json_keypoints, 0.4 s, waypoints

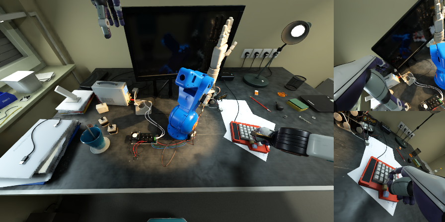R 390 -432 66, 0 0 -100, 83 -56 0, 0, tips 33 78 95, 29 110 116, 5 29 74, -8 26 69, -19 28 65. L 503 134 508, 0 0 -100, -100 0 0, 93, tips 15 10 122, 21 -103 119, 4 -105 123, -13 -106 119, -28 -102 98. Camera 127 -1 577, 68 -1 -73, -1 -100 0
{"right": {"points": [390.1, -432.6, 185.7, 381.7, -426.9, 65.7, 398.3, -438.0, 65.6], "thumb": [32.9, 77.8, 94.7], "index": [29.4, 110.3, 115.6], "middle": [5.3, 28.8, 73.7], "ring": [-8.4, 26.2, 68.5], "little": [-19.5, 28.5, 64.7]}, "left": {"points": [503.2, 134.2, 628.2, 446.4, 134.3, 508.3, 559.5, 134.3, 508.1], "thumb": [15.0, 9.7, 122.0], "index": [21.2, -103.4, 119.1], "middle": [4.0, -104.9, 122.9], "ring": [-12.5, -105.6, 119.4], "little": [-28.3, -101.5, 98.4]}}

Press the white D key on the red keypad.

{"right": {"points": [379.3, -425.6, 259.4, 371.5, -419.8, 139.3, 388.2, -430.9, 139.4], "thumb": [33.1, 78.1, 94.9], "index": [29.5, 110.2, 115.6], "middle": [5.3, 28.8, 73.6], "ring": [-8.7, 26.4, 68.5], "little": [-18.6, 28.6, 64.4]}, "left": {"points": [502.5, 134.6, 628.5, 445.8, 134.6, 508.6, 558.9, 134.6, 508.4]}}
